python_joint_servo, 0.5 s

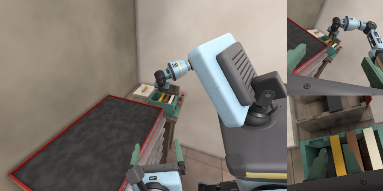R joints -17 129 30 94 -91 85 125, 514 -520 968, -4 -53 -85, -100 9 -1, 30. L joints 72 72 -18 130 -42 41 -19, 402 171 1183, 22 -97 -7, -93 -23 28, 110. Torso joints 379. Base. Camera 352 419 1523, 28 -80 -53, -95 -33 -2
right.servo_j([-0.291, 2.251, 0.532, 1.638, -1.597, 1.488, 2.189])
right.gripper.move(0.030)
left.servo_j([1.263, 1.257, -0.318, 2.278, -0.728, 0.708, -0.335])
left.gripper.move(0.110)
torso.move(0.379)
base.move(0.000, 0.000, 0.000)

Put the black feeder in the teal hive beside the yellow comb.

right.servo_j([-0.212, 2.089, 0.458, 1.496, -1.696, 1.470, 1.929])
right.gripper.move(0.051)
left.servo_j([1.263, 1.258, -0.317, 2.278, -0.727, 0.708, -0.335])
